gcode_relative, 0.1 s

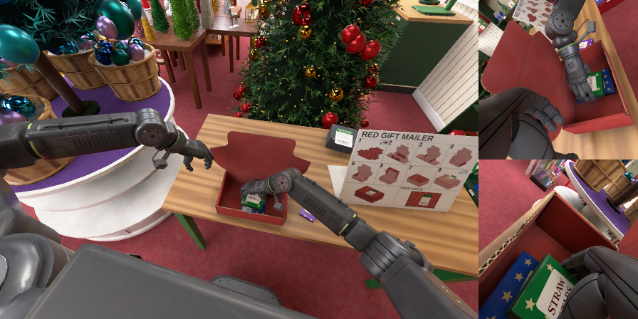R 449 48 29, 0 1 -100, 6 100 1, 78, tips 12 -5 104, 18 86 105, 4 86 105, -10 86 103, -23 79 90. L 417 233 218, -1 10 -100, -54 84 9, 37, tips 13 -15 105, 18 -64 105, 3 -64 105, -10 -65 102, -23 -67 92. Base. Head 15 52. Camera 125 22 683, 60 16 -78, 26 -97 0

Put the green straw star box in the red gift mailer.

T1 G91 G1 X0.0 Y0.0 Z0.0 A0.0 B0.0 C0.0 S66.6
T1 M100 (thumb) -0.4 -13.5 -0.5
T1 M100 (index) 0.5 9.1 -1.5
T1 M100 (middle) 0.1 5.6 -0.5
T1 M100 (ring) 0.0 2.1 -0.1
T2 G91 G1 X0.0 Y0.0 Z0.0 A0.0 B0.0 C0.0 S37.1
